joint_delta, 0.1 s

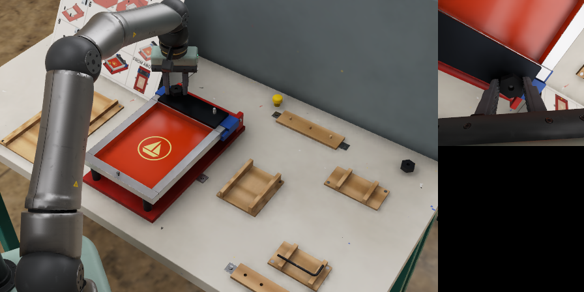R joints -65 48 -27 68 22 68 152, 451 499 103, 0 2 -100, -91 41 0, 34. Torso joints 498. Base. Camera 79 -660 1121, 27 65 -71, 92 -39 0

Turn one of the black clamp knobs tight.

R481508464500527505659490 B500500500
